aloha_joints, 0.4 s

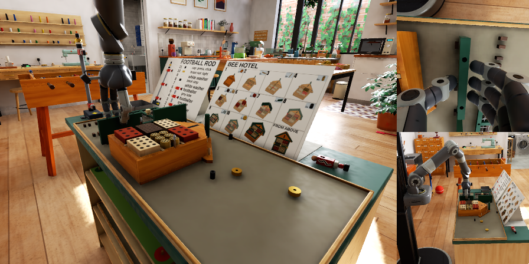R joints -9 50 37 102 -53 46 -29, 501 345 93, 1 6 -100, 11 99 6, 19, tips 0 -22 176, 30 20 178, 0 20 179, -30 20 178. Torso joints 768. Camera 186 -328 309, 67 65 -36, 69 -72 0
[-0.154, 0.867, 0.638, 1.787, -0.921, 0.800, -0.497, 0.13, 0.000, -0.022, 0.176, 0.030, 0.020, 0.178, 0.000, 0.020, 0.179, -0.030, 0.020, 0.178, 0.768]

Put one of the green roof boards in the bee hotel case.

[-0.155, 0.867, 0.638, 1.787, -0.922, 0.799, -0.497, 0.05, 0.000, -0.016, 0.174, 0.030, 0.014, 0.177, 0.000, 0.014, 0.177, -0.030, 0.013, 0.177, 0.768]
